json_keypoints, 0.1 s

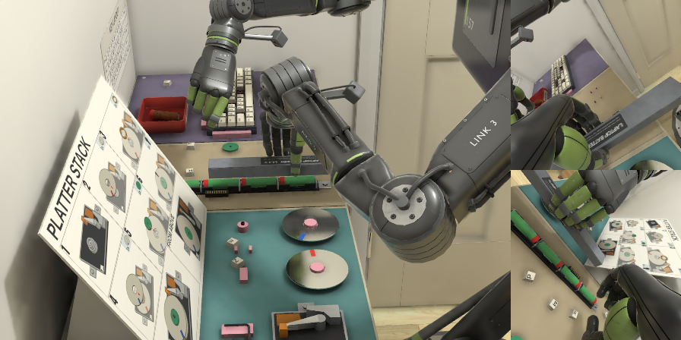R 534 -150 898, 33 3 -94, 2 100 3, 16, tips 17 25 106, 17 69 108, 7 43 74, -10 40 66, -22 39 59. L 386 -24 883, -1 0 -100, 4 100 0, 27, tips 15 -26 124, 21 -68 125, 4 -68 125, -12 -69 121, -27 -64 109. Base. Camera 489 1060 1523, -3 -86 -52, -100 5 -3
{"right": {"points": [493.9, -153.3, 1010.8, 533.5, -168.2, 897.1, 534.2, -132.4, 898.2], "thumb": [16.8, 25.2, 106.3], "index": [17.0, 68.7, 108.0], "middle": [6.6, 43.3, 73.8], "ring": [-9.7, 40.2, 65.7], "little": [-21.6, 39.0, 59.4]}, "left": {"points": [387.1, -23.3, 1002.8, 386.6, -0.4, 882.7, 384.9, -47.1, 882.9], "thumb": [14.7, -26.0, 124.3], "index": [21.0, -67.6, 125.5], "middle": [4.1, -67.9, 125.4], "ring": [-12.5, -68.5, 121.4], "little": [-27.5, -64.0, 109.5]}, "base": [0.0, 0.0, 0.000]}

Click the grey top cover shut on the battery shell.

{"right": {"points": [503.5, -197.1, 1028.1, 543.6, -213.9, 914.9, 544.6, -178.2, 915.6], "thumb": [16.9, 24.8, 106.3], "index": [16.9, 68.6, 108.0], "middle": [6.6, 43.1, 73.6], "ring": [-9.7, 40.2, 65.8], "little": [-20.6, 38.9, 59.1]}, "left": {"points": [406.5, -43.0, 1001.3, 405.3, -37.9, 880.3, 404.4, -69.3, 883.1], "thumb": [15.6, -46.8, 118.3], "index": [20.4, -57.6, 123.1], "middle": [4.1, -61.4, 123.3], "ring": [-12.4, -67.0, 121.0], "little": [-27.5, -63.9, 109.5]}, "base": [-0.1, 0.0, 0.000]}
